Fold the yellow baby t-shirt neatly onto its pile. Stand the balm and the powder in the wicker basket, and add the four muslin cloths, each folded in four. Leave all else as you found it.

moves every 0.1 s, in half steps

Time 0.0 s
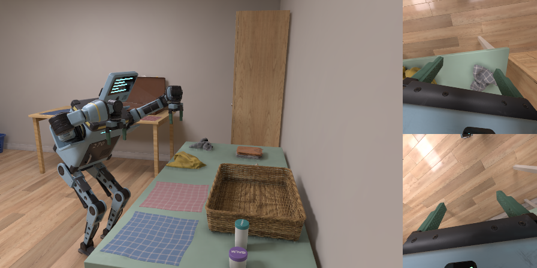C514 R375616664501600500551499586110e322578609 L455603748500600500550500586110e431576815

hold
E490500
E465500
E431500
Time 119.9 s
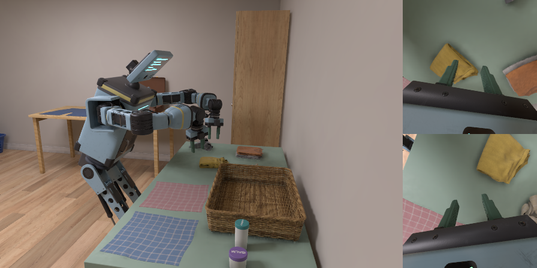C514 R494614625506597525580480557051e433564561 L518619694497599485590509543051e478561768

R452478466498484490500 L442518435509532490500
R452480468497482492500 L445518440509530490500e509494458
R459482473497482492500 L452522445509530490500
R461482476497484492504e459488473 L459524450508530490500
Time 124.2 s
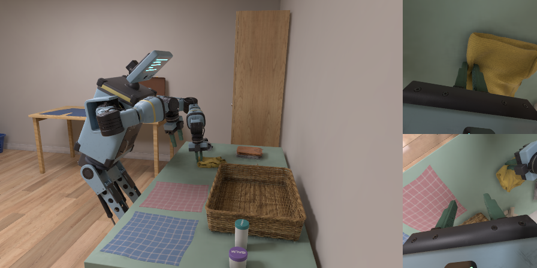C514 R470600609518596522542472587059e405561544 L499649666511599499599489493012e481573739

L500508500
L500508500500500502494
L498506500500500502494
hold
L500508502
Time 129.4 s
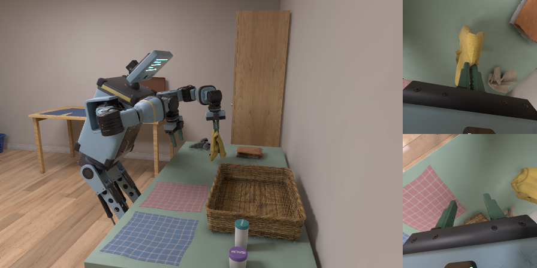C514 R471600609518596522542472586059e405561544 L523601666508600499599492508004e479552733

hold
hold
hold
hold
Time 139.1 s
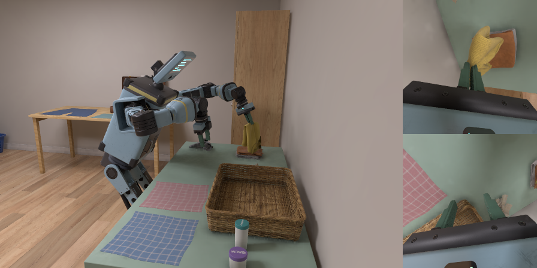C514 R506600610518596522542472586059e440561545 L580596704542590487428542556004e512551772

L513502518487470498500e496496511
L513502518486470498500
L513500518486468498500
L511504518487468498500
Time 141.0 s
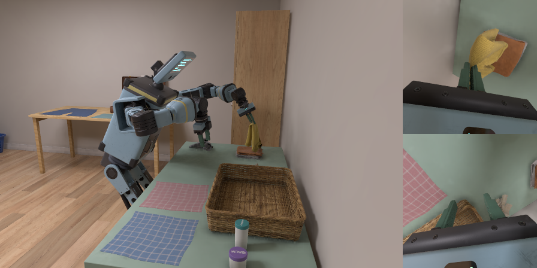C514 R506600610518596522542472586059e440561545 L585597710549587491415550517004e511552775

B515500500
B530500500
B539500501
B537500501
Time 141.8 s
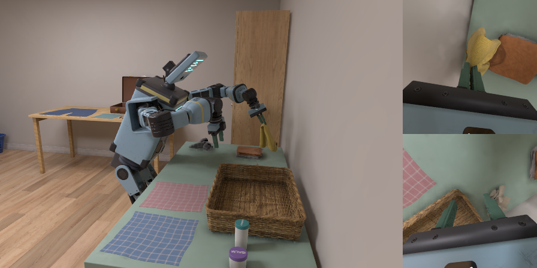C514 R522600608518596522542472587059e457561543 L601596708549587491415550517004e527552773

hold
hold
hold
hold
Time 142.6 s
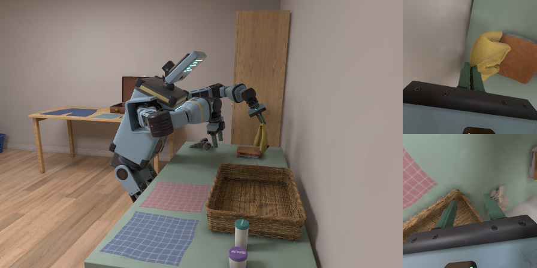C514 R522600608518596522542472586059e457561543 L601597708549587491415550517004e527552773

hold
hold
hold
hold
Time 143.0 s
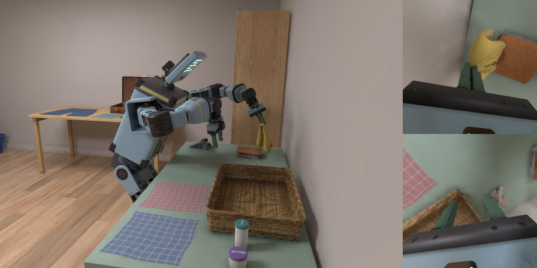C514 R522600608518596522542472586059e457561543 L601597708549587491415550517004e527552773

hold
L504504499502500510500
L508506499503500520500
L510508498506500521500
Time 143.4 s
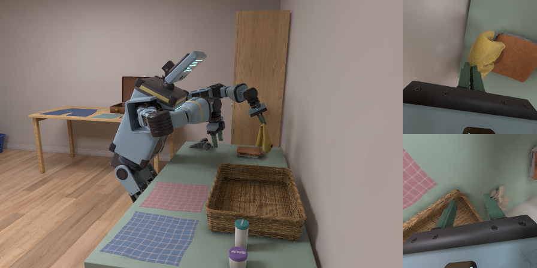C514 R522600608518596522542472586059e457561543 L602597708543590492412543517004e528552769

L510506498506498521500
L510506498506498521500
L510506498504500524500
L508508499504500524500
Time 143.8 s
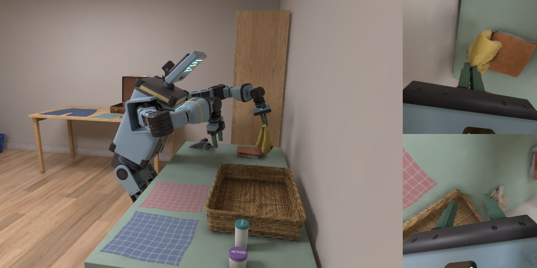C514 R522600608518596522542472587059e457561543 L604599707527596495406527518004e530553759

L508506499506500521500
L510504498506500521500
L510504498506500521500
hold
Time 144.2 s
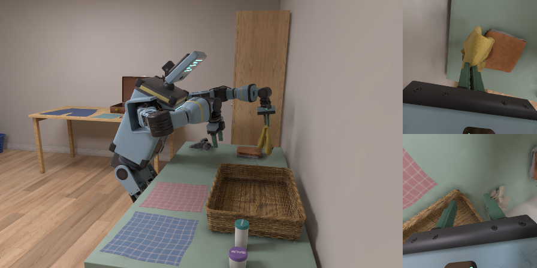C514 R522600608518596522542472587059e457561543 L606600707510599498402511519004e532554742

L500502500
L501498504500498500500
L500498502
hold
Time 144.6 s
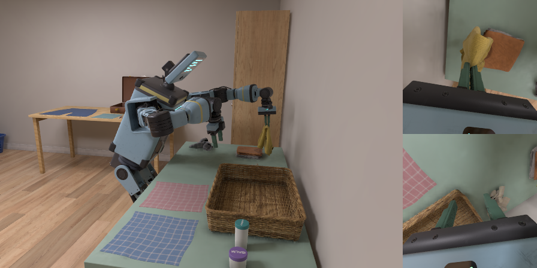C514 R522600608518596522542472587059e457561543 L606600707509600498402509518004e532555740

hold
hold
hold
hold
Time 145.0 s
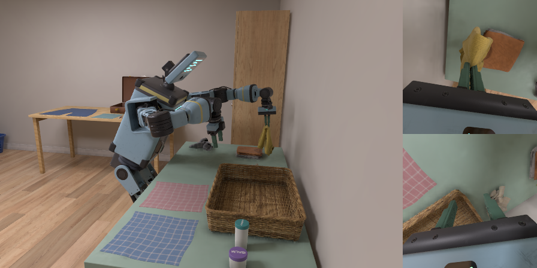C514 R522600608518596522542472586059e457561543 L606600707509600498402509518004e532555740

hold
hold
hold
hold
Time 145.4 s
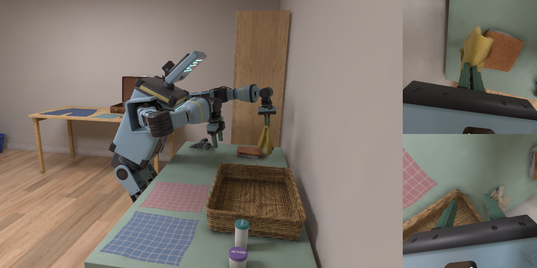C514 R522600608518596522542472586059e457561543 L606600707509600498402509518004e532555740

hold
hold
hold
hold
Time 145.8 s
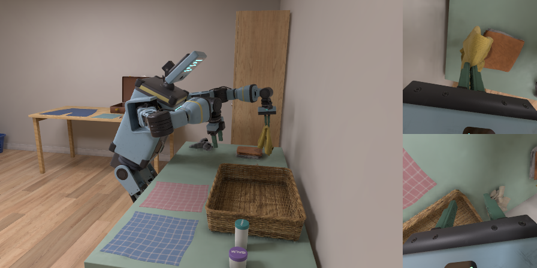C514 R522600608518596522542472586059e457561543 L606600707509600498402509518004e532555740

hold
hold
hold
hold
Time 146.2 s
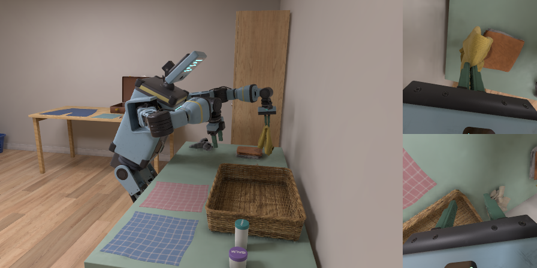C514 R522600608518596522542472586059e457561543 L606600707509600498402509518004e532555740

hold
hold
hold
hold
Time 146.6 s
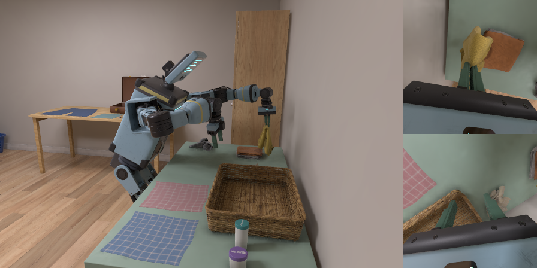C514 R522600608518596522542472586059e457561543 L606600707509600498402509518004e532555740

hold
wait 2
L516502499499500496500
L534504496499500492500
L535508494499500492500
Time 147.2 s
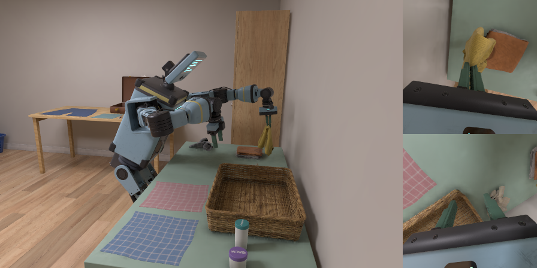C514 R522600608518596522542472587059e457561543 L609600707512599498402512518004e531555735

L529508493498502490500e488512429
L524512496498500490500e493510461
L520514499498500490500e502508502
L518516499498500490500e510508537
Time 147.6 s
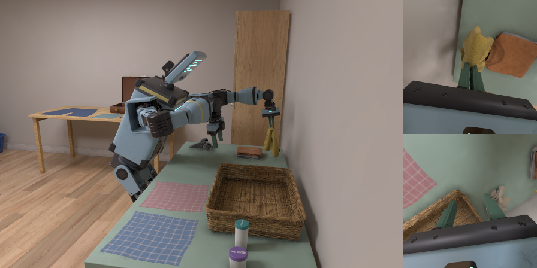C514 R522600608518596522542472586059e457561543 L614603706518598496404519519004e530558726

L514516500498500490500
L508522499497500492500
L500526500
L494528499
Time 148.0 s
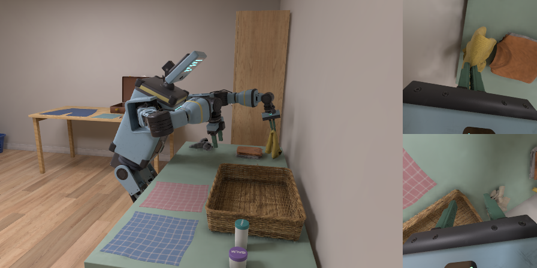C514 R522600608518596522542472586059e457561543 L616608706523597495405524518004e532560736

L492526501
L490522502
L487516504
L482510503
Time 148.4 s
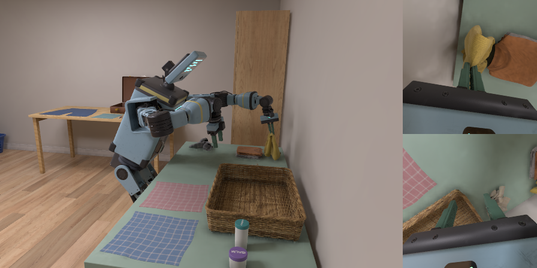C514 R522600608518596522542472586059e457561543 L614612706524597495405524518004e533562743

L478506504
L476504504
L477504506
L477502506
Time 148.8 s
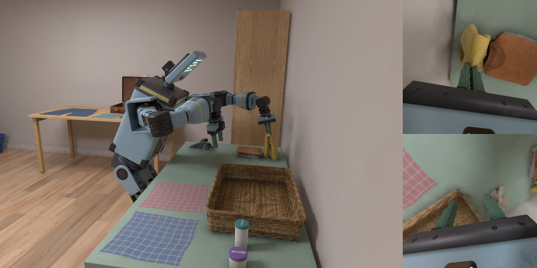C514 R522600608518596522542472586059e457561543 L610613707524597495405524518004e532562752

L476502504500500498500
L476502504
L476502504500500498500
L477500506497500496500
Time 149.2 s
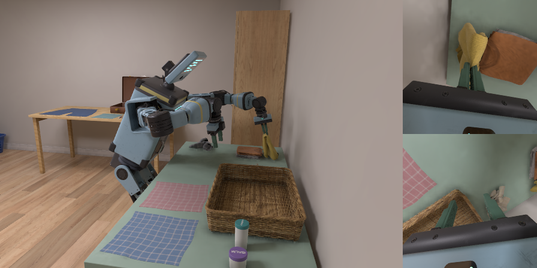C514 R522600608518596522542472586059e457561543 L605614708525597495405526518004e531562759

L474500504e492492536
L474500504499500496500
L472500505
L473500507500500498500
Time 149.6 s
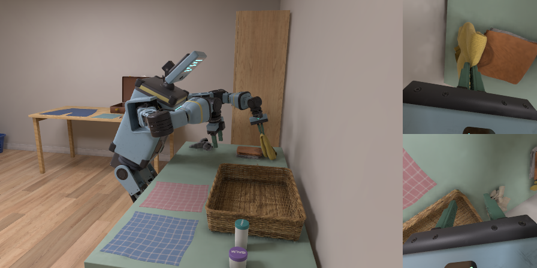C514 R522600608518596522542472586059e457561543 L599614709528596495406529518004e530561766

L473500507497500496500
L480500503
L490500502
hold
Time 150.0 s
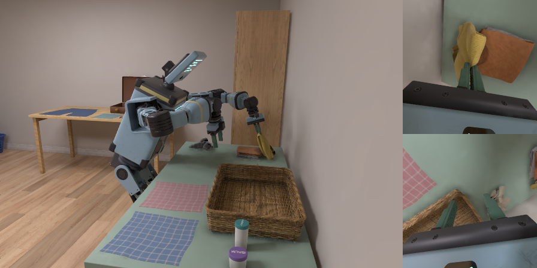C514 R522600608518596522542472586059e457561543 L595614710530595494406531518004e528561771

hold
hold
hold
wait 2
L490500502501500494500
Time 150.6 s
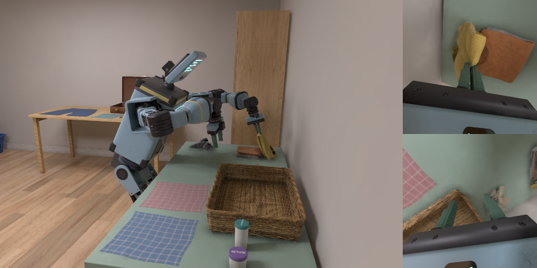C514 R522600608518596522542472586059e457561543 L595614710530595494407531518004e528561771

L480500503500500488500
L476502504498500486500
L476504504496500487500
L476506504496500487500e487496531
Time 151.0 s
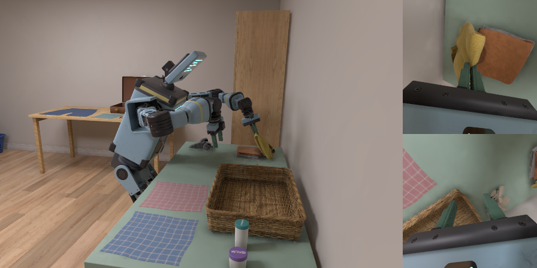C514 R522600608518596522542472586059e457561543 L590615711540591492410541517004e526561778

L476504504498500486500
L478502504498500486500
L478506504498500486500
L479508506498500486500
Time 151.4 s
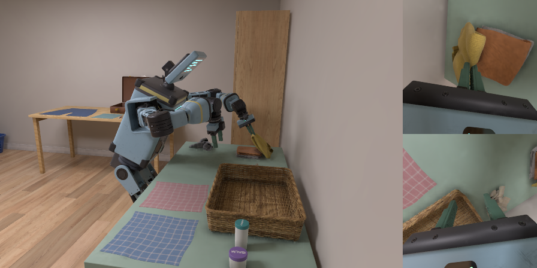C514 R522600608518596522542472586059e457561543 L585616711550586491415550517004e523561783

L480508503498500486500
L480510503496500487500
L480512503495500485500
L481514505497500484500
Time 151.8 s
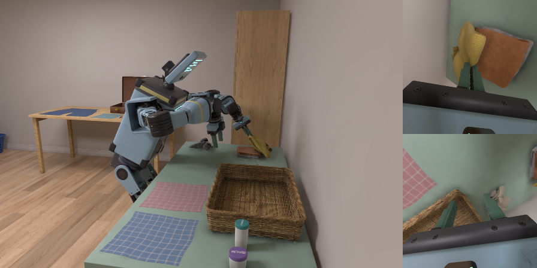C514 R522600608518596522542472586059e457561543 L581618712559580489421560515004e521564788

L480514503498500486500
L482514503498500486500
L482514503498500486500
L483516505497500484500
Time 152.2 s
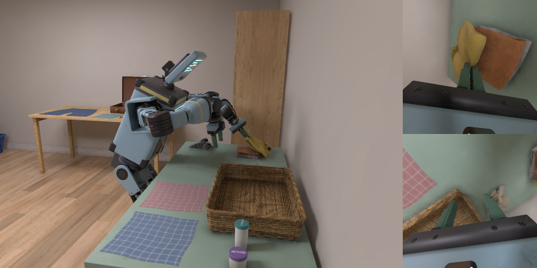C514 R522600608518596522542472586059e457561543 L577621713567573488428568514004e519567792

L482516503495500485500e488534514
L484518501496502487500e486548515
L484516503496500487500e482558515
L484518503497500484500e480562514
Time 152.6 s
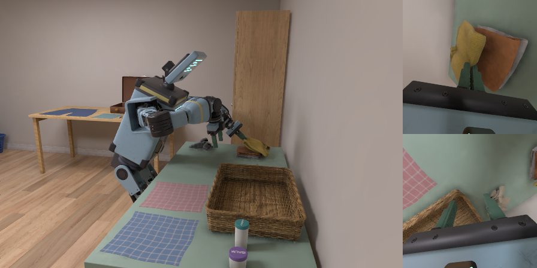C514 R522600608518596522542472586059e457561543 L574625714574566486436575513004e516577795

L486518502497500484500e480560512
L487520504498500486500e477556510
L487520504496500487500e475554508
L486520502495500485500e473552509
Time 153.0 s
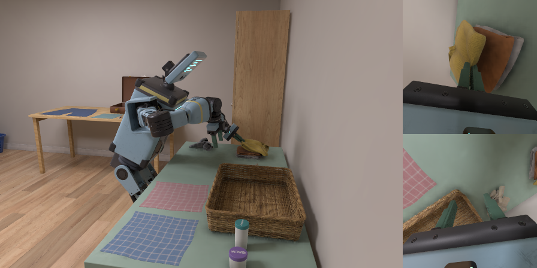C514 R522600608518596522542472586059e457561543 L571629714580557485444582511004e511589797

L488522502498500486500e475550506
L492512501e484530503
L498504500499500496500
hold
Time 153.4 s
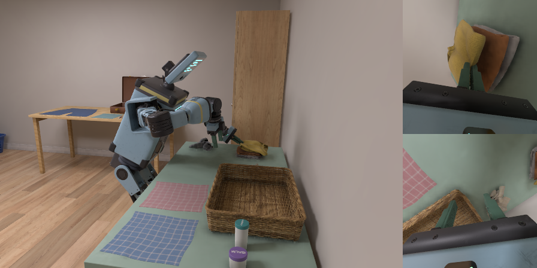C514 R522600608518596522542472586059e457561543 L569631715584553484448585511004e507596798

hold
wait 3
L496508499497500496500e492516499
L489516498497500492500e482532499
L487518498497500492500e478540500
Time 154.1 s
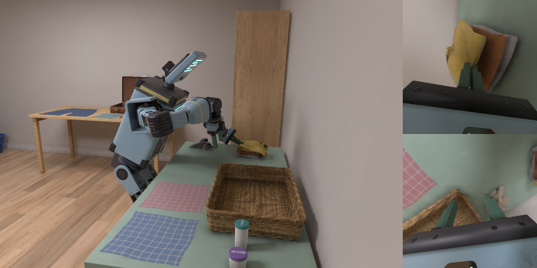C514 R522600608518596522542472586059e457561543 L569633715585551484450586510004e506599798

L488516500496498490500e476540500
L486518500498498488500e471542499
L488514500498500486500e469540499
L492510499e478526502
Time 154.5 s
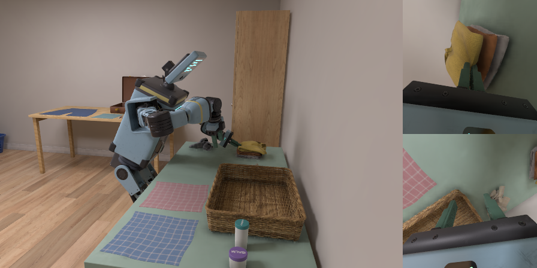C514 R522600608518596522542472586059e457561543 L566637714588544483457590508004e500607798

L496504501
hold
hold
hold
L494500503
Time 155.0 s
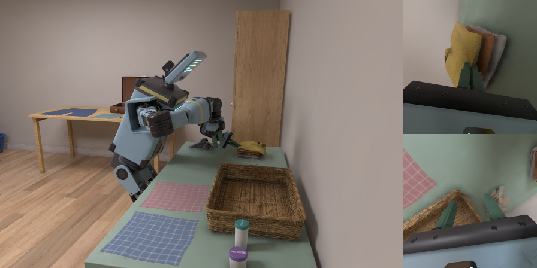C514 R522600608518596522542472586059e457561543 L565637714589543483458591508004e499608798

L489502506500500500510e487510504
L490500504500500500505e484514503
L494502503500500500506e488512500
L500500500e491512497
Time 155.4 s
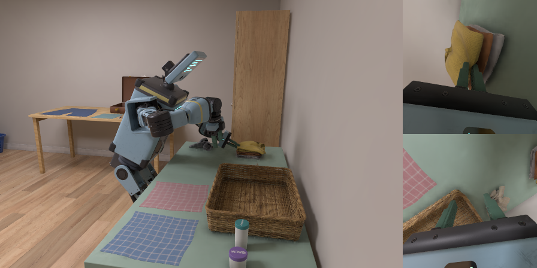C514 R522600608518596522542472586059e457561543 L564637715589542483458591508009e496610799

L500498500500500500513e493512497
L498498500e493510497
L496502501500500502503e491510497
L492500501e488510500
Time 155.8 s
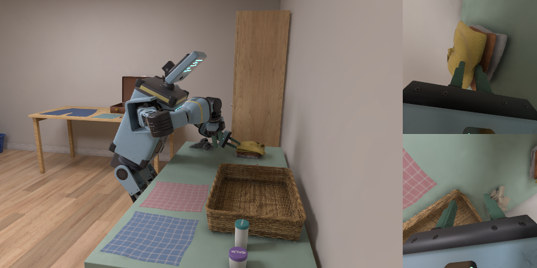C514 R522600608518596522542472586059e457561543 L564636715589542483459591508023e495613799

L482500503e484512503
L472498505e476516504
L467498508500500500503e468520505
L467496508e466522506
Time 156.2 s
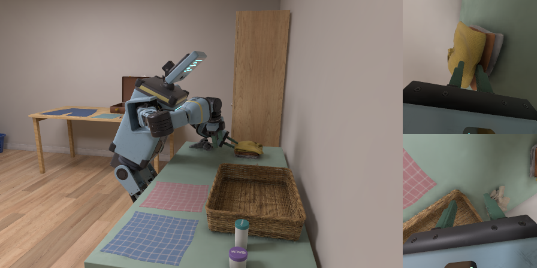C514 R522600608518596522542472586059e457561543 L559636716589542483458591508026e490616800

L469494507500500502500e470520503
L475488506507502507500e484510501
L481482505513506514500e500500498
L485472507518508519500e518486499
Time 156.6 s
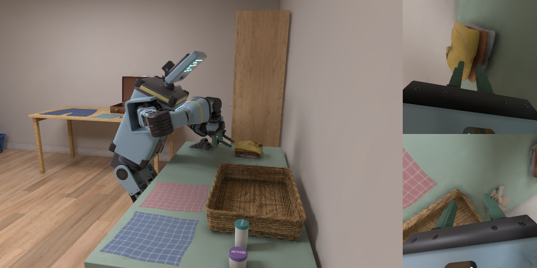C514 R522600608518596522542472586059e457561543 L553634718586548483454588513026e486618800

L485466509518508521500
L488464510518508521500
L492468510518510519500
L495470507517516517500
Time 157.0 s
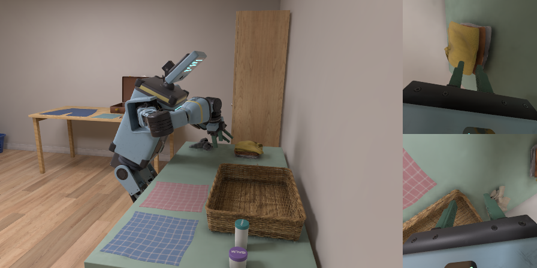C514 R522600608518596522542472586059e457561543 L550626719577563485442577527026e493613800

L496474503519522515503
L498476502518524513500
L500480502517524513500
L500480502517524513500
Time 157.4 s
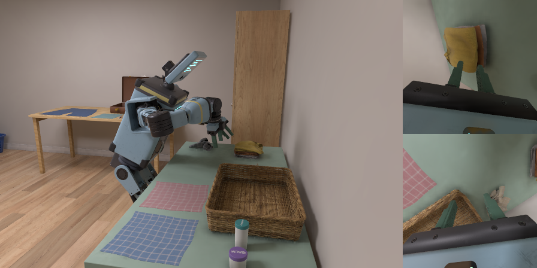C514 R522600608518596522542472586059e457561543 L550621720566573482441566547029e498606801

L501480504517526513500
L503480504517526515500
L505480503518524513504
L504480501518524513500
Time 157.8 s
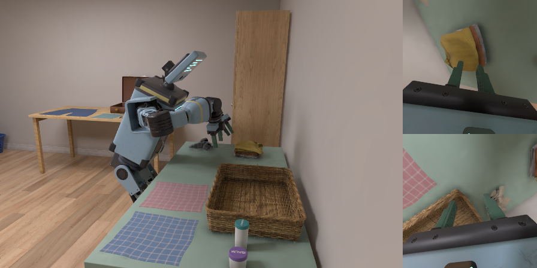C514 R522600608518596522542472586059e457561543 L550616721555581480445552565033e502600801

L504482501517524513500
L507482503517524513500
L509484503518526513500
L511486502518526513500
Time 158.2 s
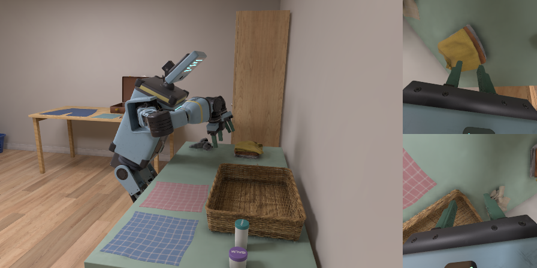C514 R522600608518596522542472587059e457561543 L551613721542589482454538580033e507595798

L513486502517524513504
L514486502517524513500e529474479
L516488501518524513505e529464481
L516490501518524513500e527460481
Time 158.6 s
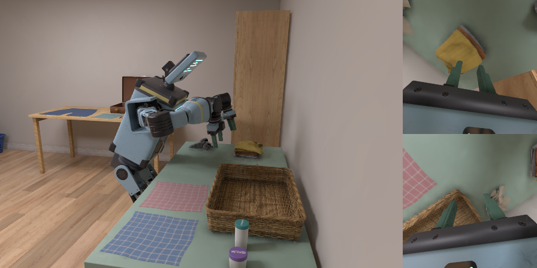C514 R522600608518596522542472587059e457561543 L554610722530595488467522592033e513590794

L518490501517524513507e525456481
L522494500517524515500e525458479
L522494500517524513500e525460478
L514496500511514506500e516476485
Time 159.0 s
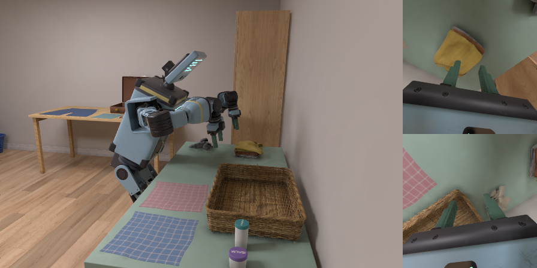C514 R522600608518596522542472587059e457561543 L558608722518598495483508598040e519581790

L504498501504504501500
hold
hold
L528510495501506494494
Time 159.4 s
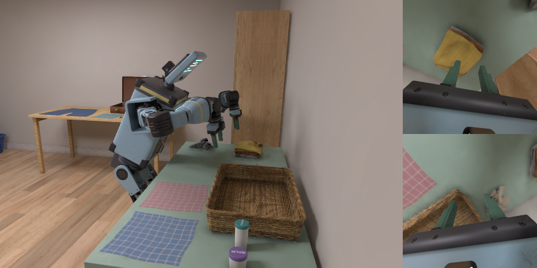C514 R522600608518596522542472587059e457561543 L559608722517598497484506599040e519580789

L555520489502514489489
L563526487502518487500
L561526489502518487494
L557528490502516487500
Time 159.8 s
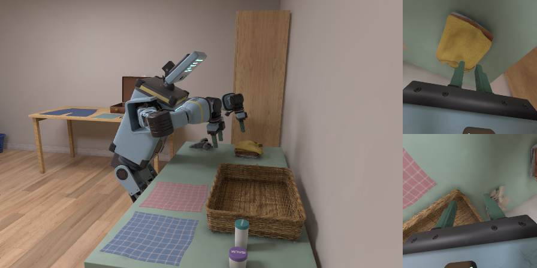C514 R522600608518596522542472586059e457561543 L571613720524597496496505600023e521582786

L557530488502516486495
L555534489502516486500
L553536489502516487500
L549538490501510492500e505508483
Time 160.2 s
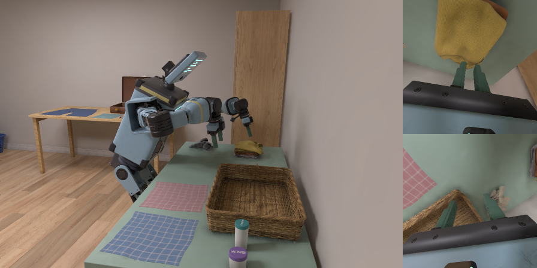C514 R522600608518596522542472586059e457561543 L583620717532594494509503600018e522585782

L547542490
L543546491
L539546493
L524528496
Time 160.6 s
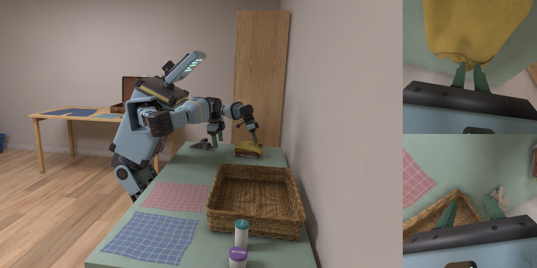C514 R522600608518596522542472586059e457561543 L592629716533594493510503599018e524587777

L508510499
hold
hold
hold
hold
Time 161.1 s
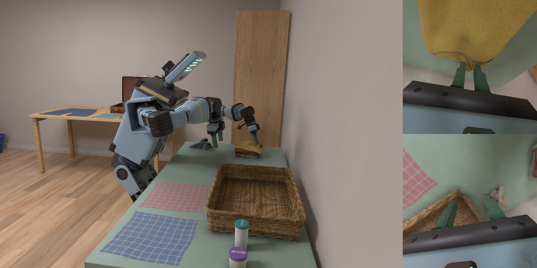C514 R522600608518596522542472586059e457561543 L593630716534594493510503599018e524588776

hold
L500504500
L500510500
L500512500
L500512500
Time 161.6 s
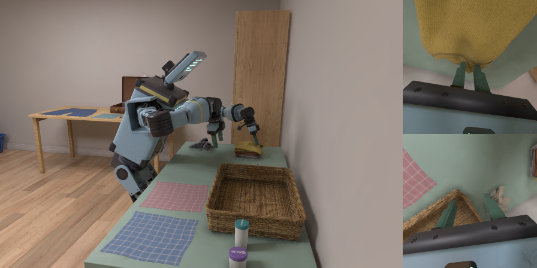C514 R522600608518596522542472586059e457561543 L593632716534594493510503599018e524588776

L500512500
L498512500
L500510500
L500510500
